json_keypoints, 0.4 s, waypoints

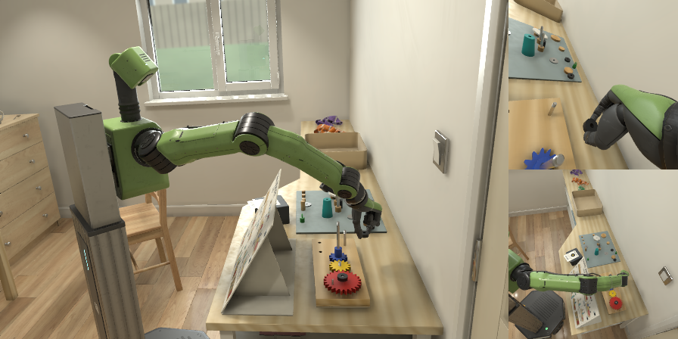R 528 -557 115, 0 1 -100, 99 10 0, 12, tips 16 29 124, 15 66 125, 6 45 63, -10 43 56. Base. Camera -363 -1370 737, 51 80 -32, 83 -55 -6
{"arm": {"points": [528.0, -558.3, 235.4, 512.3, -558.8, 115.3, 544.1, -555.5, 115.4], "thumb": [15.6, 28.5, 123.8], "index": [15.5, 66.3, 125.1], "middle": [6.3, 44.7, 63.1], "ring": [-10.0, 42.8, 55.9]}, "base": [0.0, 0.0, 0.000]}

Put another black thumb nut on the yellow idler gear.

{"arm": {"points": [528.7, -557.5, 235.4, 518.9, -557.5, 115.3, 538.8, -555.4, 115.4], "thumb": [16.3, 41.0, 120.2], "index": [17.4, 52.5, 121.2], "middle": [6.3, 44.7, 63.0], "ring": [-10.0, 42.4, 56.2]}, "base": [0.0, 0.0, -0.161]}
